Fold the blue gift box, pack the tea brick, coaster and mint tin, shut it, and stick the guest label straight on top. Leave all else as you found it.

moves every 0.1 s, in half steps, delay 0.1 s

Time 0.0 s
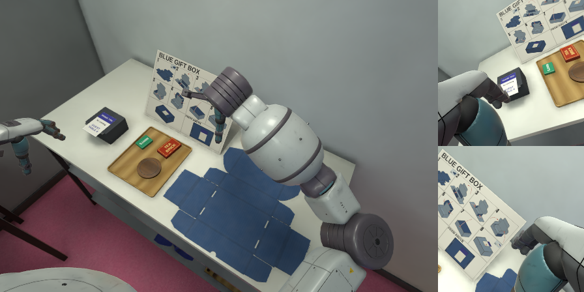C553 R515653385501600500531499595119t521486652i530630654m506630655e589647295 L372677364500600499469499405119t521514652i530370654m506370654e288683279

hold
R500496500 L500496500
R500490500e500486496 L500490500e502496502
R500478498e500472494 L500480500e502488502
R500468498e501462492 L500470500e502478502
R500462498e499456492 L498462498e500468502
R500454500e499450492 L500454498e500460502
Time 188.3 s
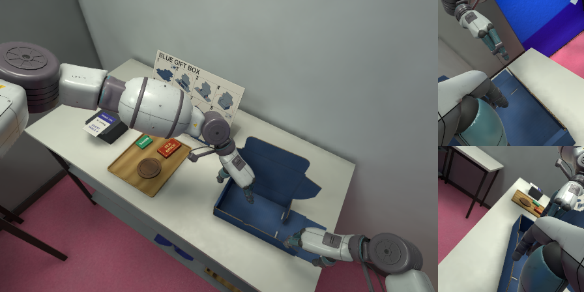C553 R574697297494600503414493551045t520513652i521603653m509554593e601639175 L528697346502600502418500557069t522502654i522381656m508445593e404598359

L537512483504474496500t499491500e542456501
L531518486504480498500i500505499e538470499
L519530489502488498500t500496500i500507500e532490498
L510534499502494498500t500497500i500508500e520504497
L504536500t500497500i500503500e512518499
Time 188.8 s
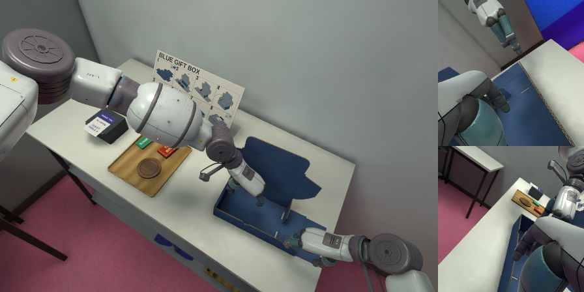C553 R574697297494600503414493551045t520513652i521603653m509554593e601639175 L536702343503600506409500542053t521492654i522392655m508445593e413590359

L500542498t500497500i500503500
L498542498t500497500
L500540502t500497500i500503500m500500499
L502540502t501485499i501515499m500500497
L500544498t500499500i500500499m500501500
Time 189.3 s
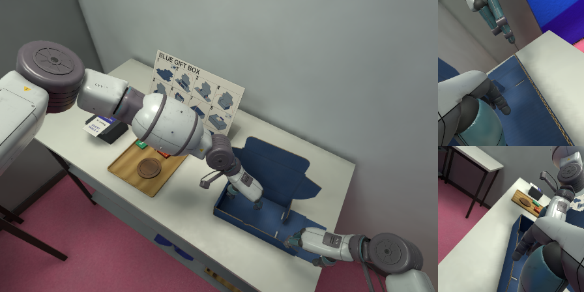C553 R574697297494600503414493551045t520513652i521603653m509554593e601639175 L536712343503600506409500542046t521488653i522397655m508445593e416596359

L500538498m500500501
L500526500i499492500
hold
hold
hold
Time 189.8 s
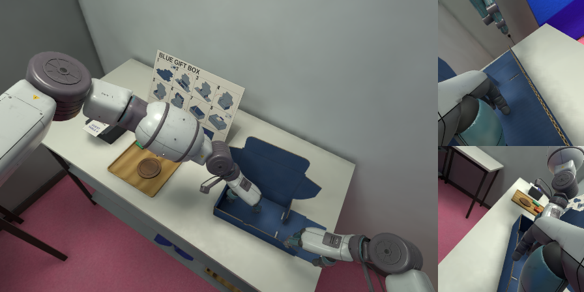C553 R574697298494600503414493551045t520513652i521603653m509554593e601639175 L536719343503600506409501542045t521487654i521397655m508445593e418602358

hold
hold
L500498502
hold
hold
hold
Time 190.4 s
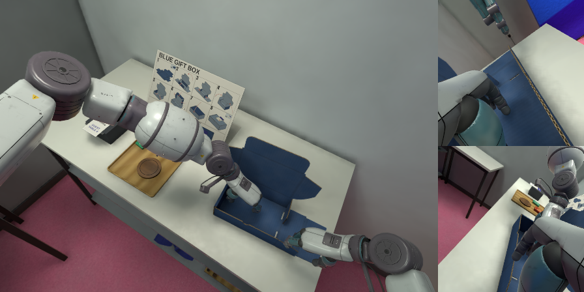C553 R574697297494600503414493551045t520513652i521603653m509554593e601639175 L536719343503600506409501542046t521487654i521397655m508445593e417602358

hold
L500506500
L500512500
L500516500
L500514500
L500514500
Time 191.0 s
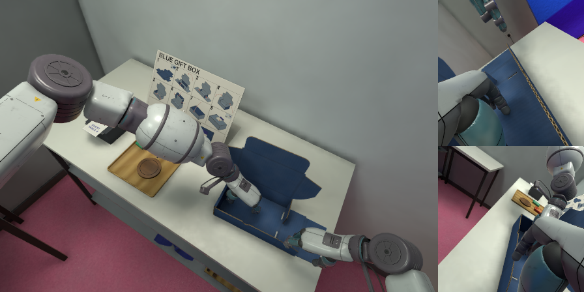C553 R574697297494600503414493551045t520513652i521603653m509554593e601639175 L536721343503600506409501542046t521487653i521397655m508445593e418603358

L500518500
R500502500 L498524502500500500500
L498528502
hold
L496530502t501498500
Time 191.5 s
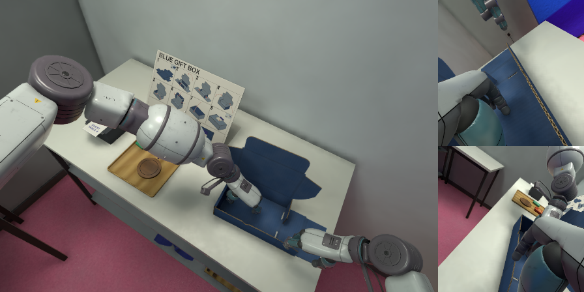C553 R573697297494600503414493551045t520513652i521603653m509554593e601639175 L537721343503600507409500541047t521489653i521398654m508445593e419603357

hold
hold
L494530504t502497500i501499501
L485530509
L477532512i501499501
L471534516t502498501
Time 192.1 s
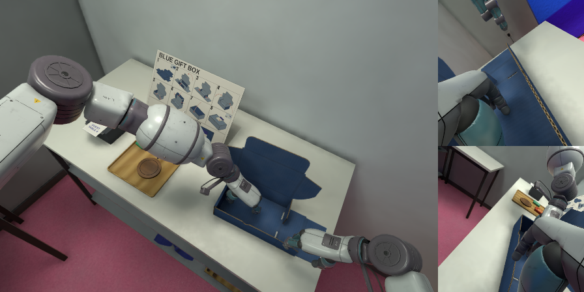C553 R573697297494600503414493551045t520513652i521603653m509554593e601639175 L536721343503600507409500542046t521487653i521396655m508445593e418604358

L469536516i500501500
L473536514t501498501i501510500m500500498
Lt501494500i502518500m500501496
L483538507t501491499i502521499
Lt501496500i502517500m500500496
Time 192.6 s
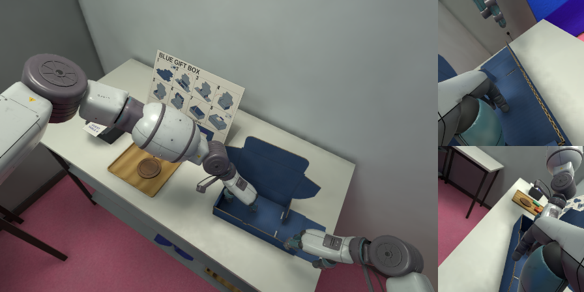C553 R574697296494600503415493551045t520513652i521603653m509554593e601639175 L533721345502600507409499541039t521477653i521390654m508446591e416603358

L485540507t501500500i502513500m500500496
Lt501505500i502509500m500500496
Lt500507500i501507500m500500496
Lt501508500i501505500m500500496
L500504506t501509501i501503501m500499498
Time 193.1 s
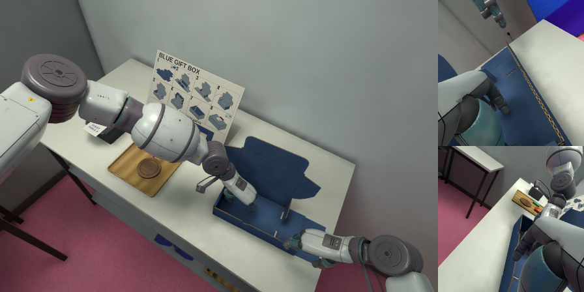C553 R574697297494600503414493551045t520513652i521603653m509554593e601639175 L533721345503600507409500541034t521476652i521396654m508446585e415603358

L491508507m500500501
L487512509t500506501m500500504
L481510511t500503500i500501500m500500504
L481508507i500500499m500500504
L483506507t500503500m500500503
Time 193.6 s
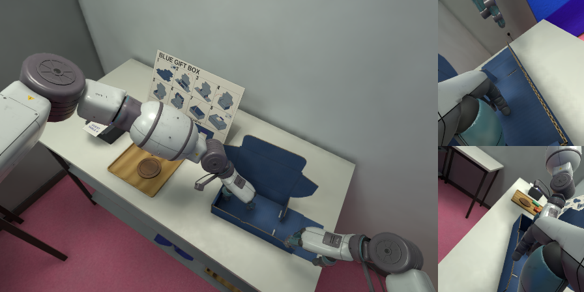C553 R574696297494600503414493551045t520513652i521603653m509554593e601639175 L531721346503600507409500541041t522483653i521399655m508446587e412604358

L485506507i500499500
Lm500500505
Lt500504500i500498500
L498506500i500499500
Lt500505500
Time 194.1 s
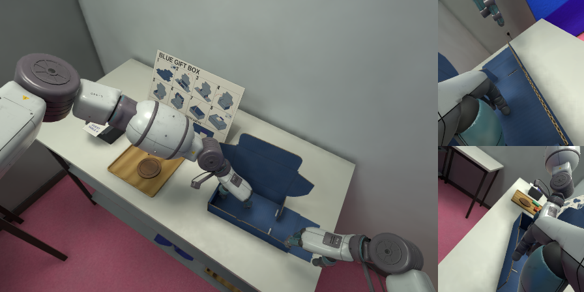C553 R574696297494600503414493551045t520513652i521603653m509554593e602638175 L529721348503600507409500542043t522485653i521398655m508446592e411604358

hold
R500500500 L500500500500500500500
Lt500503500
Lt500501500
Lt500499500
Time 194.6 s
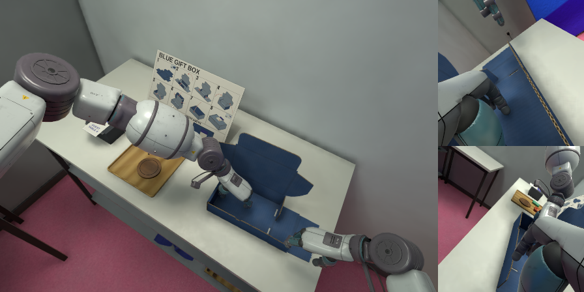C553 R574696297494600503414493551045t520513652i521603653m509554593e602638175 L529720348503600507409500542047t521489653i521397654m508446593e411603358

Lt500498500
L502504498
L504508496
L506510494
L504508494
hold
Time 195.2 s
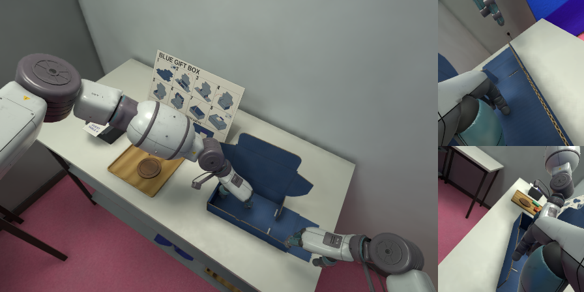C553 R574696297494600503414493551045t520513652i521603653m509554593e602638175 L530721347503600507409500542047t521489653i521398654m508446593e411604358

Lt501498500
Lt501497500
L500510498i500498500
L500516498
L500522498t501496500i500497500
L498528498
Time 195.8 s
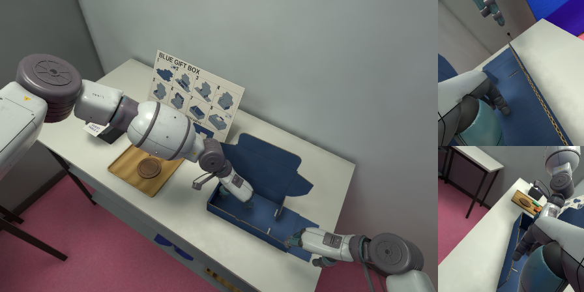C553 R574696297494600503414493551045t520513652i521603653m509554593e601638175 L530721347503600507409500541047t521489653i521398654m508446593e412604358

L498532500i501496501
L498536500t502495501i501496501
L498540500t502494501
Li501495501
Lt503493500
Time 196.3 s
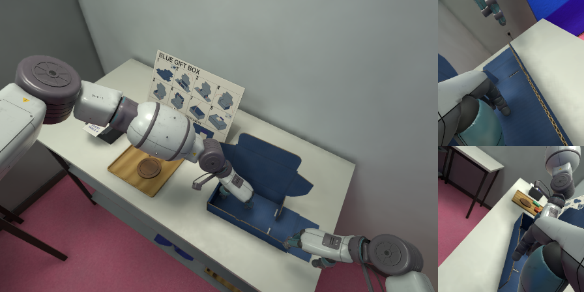C553 R573696297494600503414493551045t520513652i521603653m509554593e601638175 L530721347503600507409500541047t521490653i521399655m508446593e412604358

Li501494500
Lt503492500i501493500
L498542500500500502500
Lt503492500
R506500506 Lt503491500i501493500
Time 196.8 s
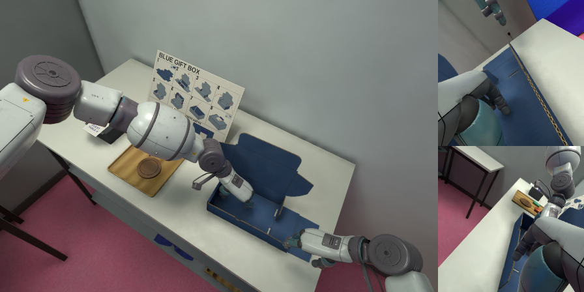C553 R573696297494600503414493551045t520513652i521603653m509554593e601639175 L530721347503600507409500541047t521489653i521398654m508446593e412604358

R502506506500498498500
R488526499497492492500 Li501493501
R478542496493488489500 L500540498t503491501
R482546499495492492500 Li500493501
R494542504 Lt503490500
R500540504 L500540498t503490500i500492500
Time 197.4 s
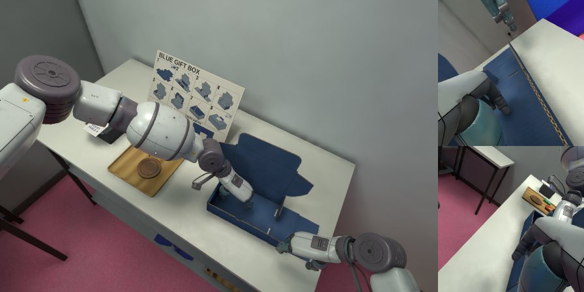C553 R570703295500600500411500546045t520513652i521603653m509554593e601641177 L530721347504600507409500541046t521488653i522398655m508446593e412604358

R500540504
R500540506
R502536506
R504522506 Li500492500
Lt503490500
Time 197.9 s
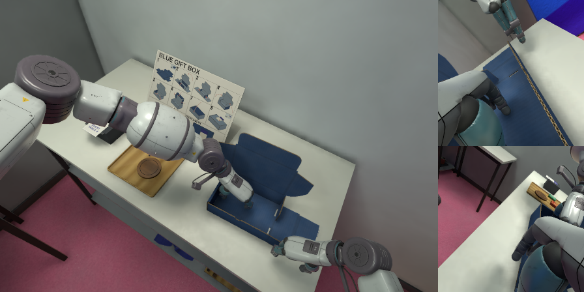C553 R568713296500600500411500546045t520513652i521603653m509554593e599645178 L530721347503600507409500541046t521488653i522397655m508446593e412604358

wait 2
Lt503489500
Li500491500
R506504504 Lt504489500
R508506507
hold
R504504506
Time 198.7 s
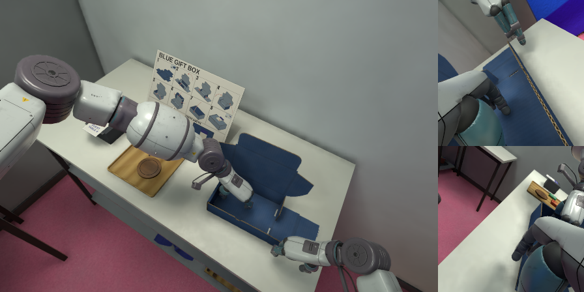C553 R569714296500600500411500546045t520513652i521603653m509554593e598645178 L530721347503600507409500541046t521488653i522397655m508446593e412604358

Li500491499
hold
R509504509 Lt505489499
R524504524
R537502541
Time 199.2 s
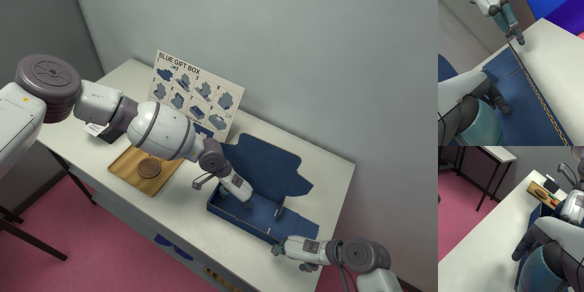C553 R570714297500600500411500546045t520513652i521603653m509554593e598645178 L530721347503600508409499542046t521487653i522396654m508446593e412604358

R536502551 L502540496t505489500
R530502554500498502500e496504552
R518504557502498506500e494506552 Li499493501
R506504561505500510500
R490510555507502515500
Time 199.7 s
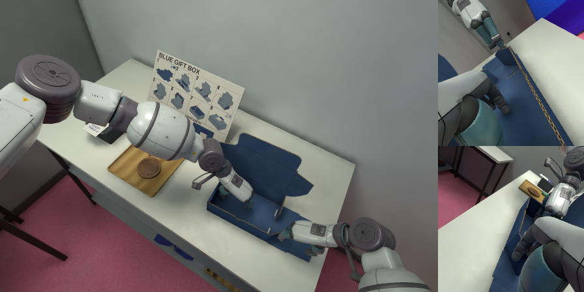C553 R576713309497600501411497545045t520513652i522602653m509554593e597647190 L530721347503600507409500542046t522487653i521397654m508446593e412604358

R480510551509502519500i500501500 L500542498
R469512542509502519500i500502500
R460512533509500517500 Lt503492501
R452512521505500510500t501500500 Lt503493501
R449510510 Lt502494501
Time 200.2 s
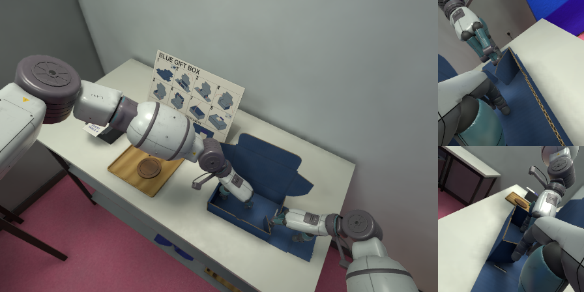C553 R567715320482598508413480545045t520513652i522602653m509554593e592654198 L530721347503600507409500542042t523484653i521397655m508446593e412604358

R448508496i499502499 Lt502495500
R455508489 Lt502496500
R474506492
Ri500501500 Lt502497500
hold
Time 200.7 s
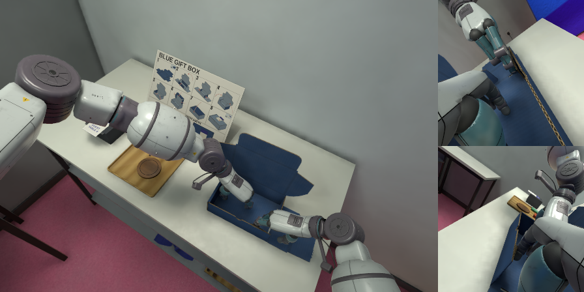C553 R556715318482598509413480545046t521513652i521604652m509554593e591657196 L530721347503600507409500541042t523484653i521397655m508446593e412604358

Lt502498500
Lt502498500i501491499
Ri501499499 Lt502499500
R521496514t501502495i502495493 Lt502499501
R542484525498500496500t502507488i503492488e510478525 Lt502500501
R561462522t502510482i503490484 Li500491500
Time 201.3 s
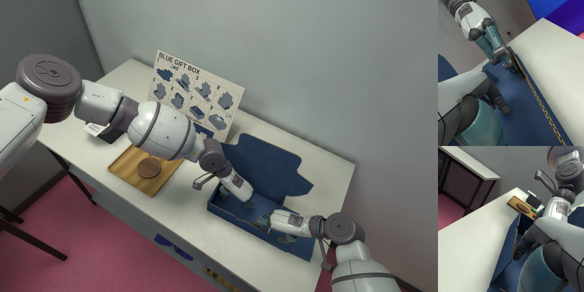C553 R557715319482598509413480545044t522514652i521602651m509554593e591657196 L530721347503600507409499541043t523485653i521397654m508446593e413604358

R566446507496500496500t501505490i501496492 Lt501500501
R575454491494500494500t501504492i501497495 Lt501501501i500490501
R583470486493500487500t500503498i500498500m500500499
R591500486489500481500t500500499i500500499m500501500 Lt501502500
R595524491486500475500t500500501i500499499m500500499 Lt501502500
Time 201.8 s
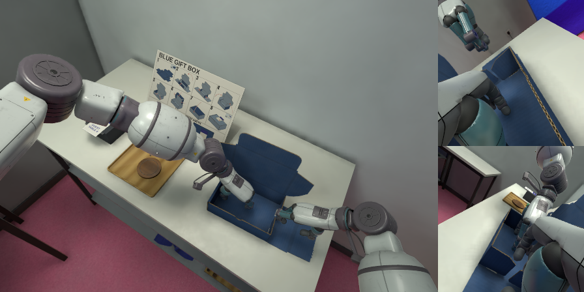C553 R575704319489599506412487546029t524524635i524592636m509554593e596648198 L530721347503600507409499541043t524485654i522398655m508446593e413604358

R585546494486500473500t501504500i501495498m500500498e511478521 Lt501503500
R566556497487500479500t500499500i500501500m500499500e505488518
R540566499493500487500t500500498i500501500m500500501e495504516 Lt501503500i500488499
R520572501496500494500e489518511 Lt501504500
R506556504
